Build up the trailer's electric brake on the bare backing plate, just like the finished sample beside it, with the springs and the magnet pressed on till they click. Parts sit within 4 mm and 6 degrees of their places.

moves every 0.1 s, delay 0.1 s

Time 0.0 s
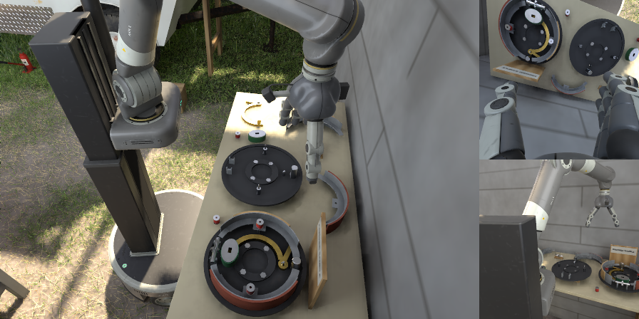C546 R536617376500600500493500600152t500408676i530590678m500590678r470590678e453541428

hold
B495500500
B483500500
B471500501
B469500501
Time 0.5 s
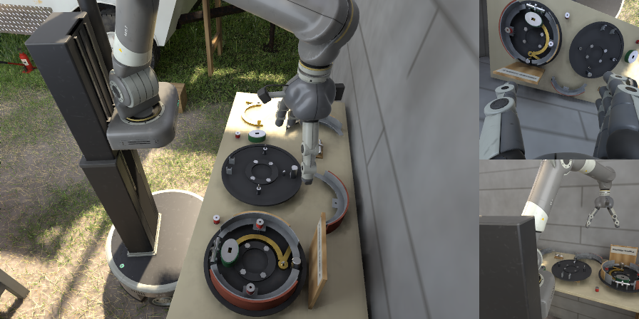C546 R532618376500600500493500600152t500408676i530590678m500590678r470590678e450541428

B479500500
hold
hold
hold
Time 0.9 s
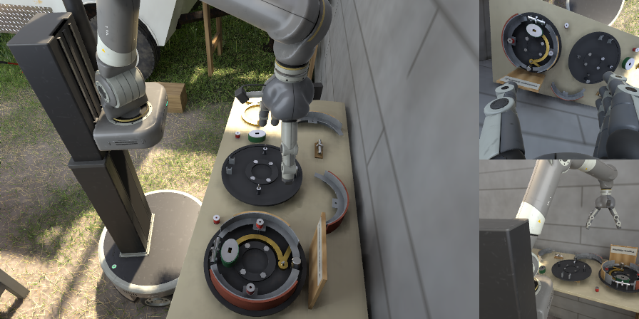C546 R524617375500600500493500600152t500408676i530590678m500590678r470590678e440541427

hold
hold
hold
R500505507t500503500i500497500m500497500r500497500
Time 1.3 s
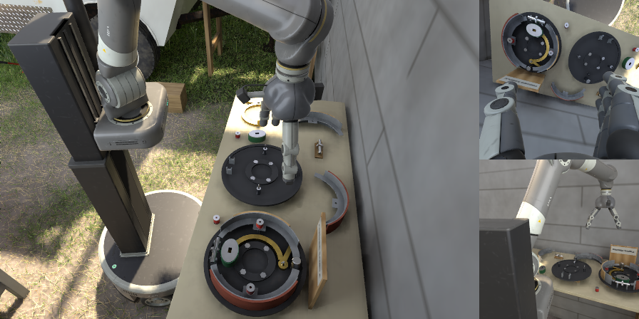C546 R524617375500600500493500600152t500408676i530590678m500590678r470590678e441541427

R498511516t500511500i500489500m500489500r500489500
R498518528501500500500t500512500i500489500m500489500r500489500
R498524536502500500500t500510499i500489499m500489499r500489499
R498528540502500500500t500508499i500490499m500490499r500490499
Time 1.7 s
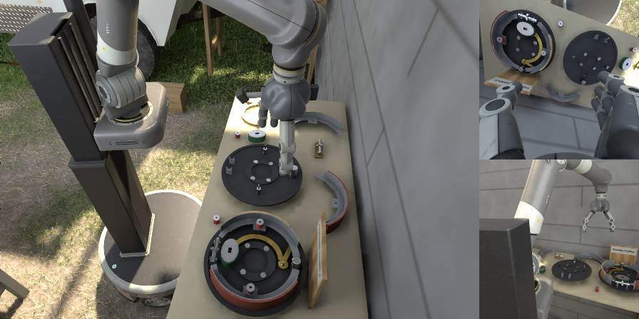C546 R524624384500600501493499600138t500418677i530579679m500579679r470579679e439539430

R497529542t500507500i500489500m500489500r500489500
R497529543502499500500t500506500i500488500m500488500r500488500
R497529544t500507500i500488500m500488500r500488500
R497529543502500500500t500507500i500488500m500488500r500488500
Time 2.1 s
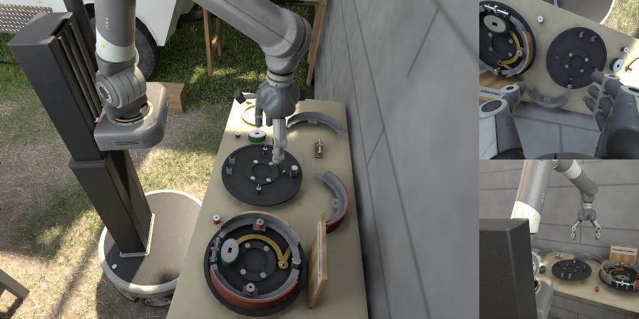C546 R522637403500600504493496600117t500426676i530566678m500566678r470566678e436537436

R497529543502500500500t500508499i500488500m500488500r500488500
R498529542502500500500t500509499i500488500m500488500r500488500
R498529543503499500500t500510499i500488500m500488500r500488500
R497529543t500510500i500488500m500488500r500488500
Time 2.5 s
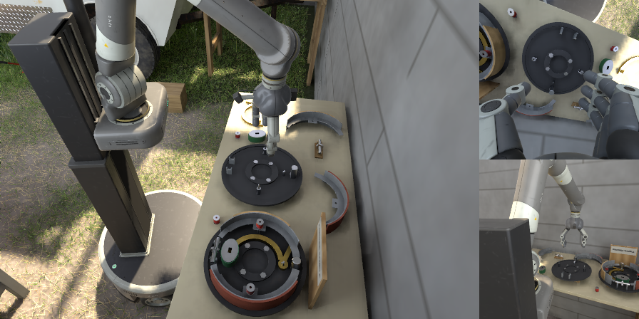C546 R521650422499600506493494600093t500435676i530552678m500552678r470552678e436536440

R497529542502500500500t500511500i500488500m500488500r500488500
R497529543502500500500t500511500i500495500m500495500r500495500
R497529543502500500500t500511500i500495500m500495500r500495500
R497529543502500500500t500512500
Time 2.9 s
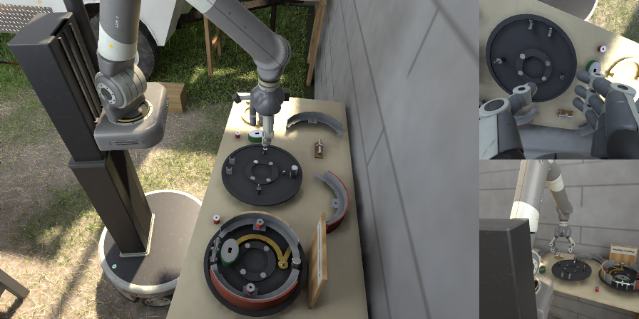C546 R520663442499600508492491599071t500446676i530541678m500541678r470540678e439537442

R497529543502499499500t500512500
R497530542503499499500t500503500i500497500m500497500r500497500
R498530541t500511498i500492499m500492499r500492499
R498530538502500500500t500501500i500499500m500499500r500499500
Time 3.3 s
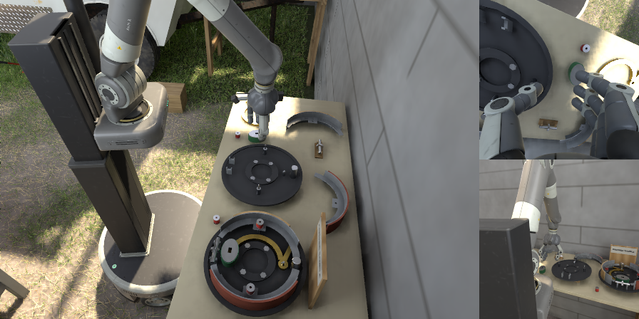C546 R518677461499599511492488599058t500456676i530538678m500538678r470538678e447540443

R498528534502500500500t500512498i500495499m500495499r500495499
R498522523t500500501i500504500m500504500r500504500
R499516512
R500508504
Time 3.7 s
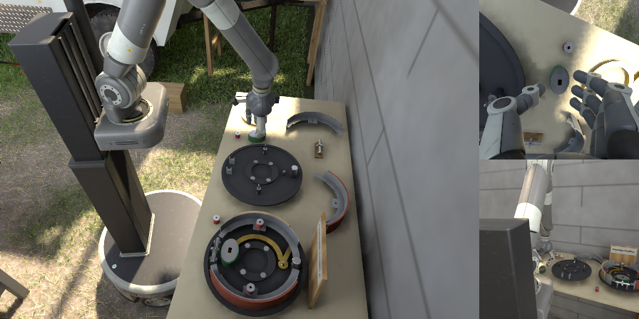C546 R517688473498599513492487599049t500463675i530535678m500535678r470535678e456544446

R500503501
hold
hold
R500503500501500500500
R500507500
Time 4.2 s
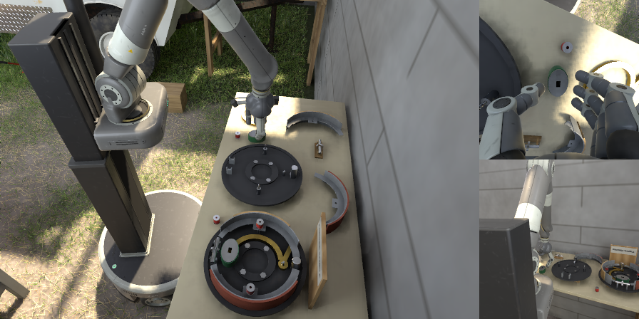C546 R517690474499599513492487599054t500461676i530538678m500538678r470538678e458545446

R500511500500501500500
R500513501
R500512501
R500510499
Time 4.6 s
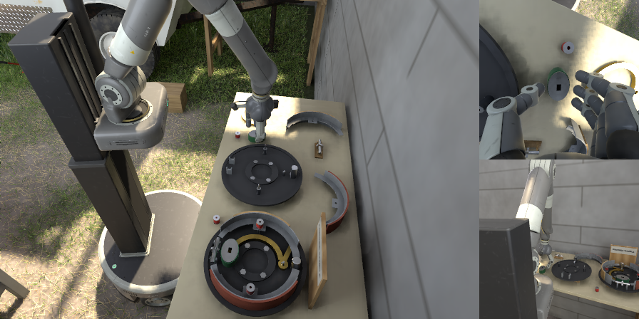C546 R517694474498599514492486599054t500460676i530538678m500538678r470538678e461547445

R499508499
R500505500
hold
hold
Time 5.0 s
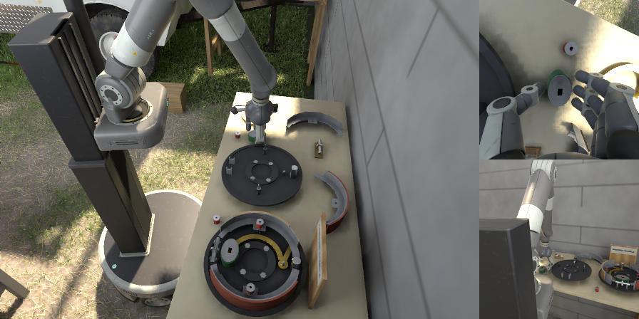C546 R517698474499599514493486599054t500460676i530538678m500538678r470538678e464549445

hold
Rt500505500i500496500m500496500r500496500
hold
Rt500505500i500496500m500496500r500496500
Rt500505500i500496501m500496501r500496501
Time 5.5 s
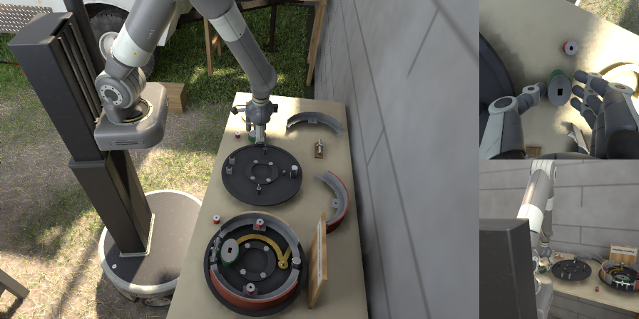C546 R517698474499599514493486599047t500464676i530535678m500535678r470535678e464549445

Rt500505500i500496501m500496501r500496501
Rt500500499i500496500m500501500r500496500
Rt500499500i500494500r500494500
Ri500494500r500494500
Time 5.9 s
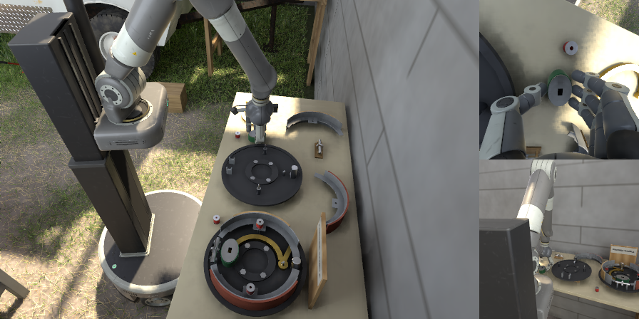C546 R517698474499599514493486599045t500465676i530530678m500534678r470530678e464549445

Ri500495500r500495500
Ri500495500r500495500
Ri500494500r500494500
Rr500499500
Rt500511497i500495498m500495499r500495498
Rt500523493i500490496m500489498r500490496
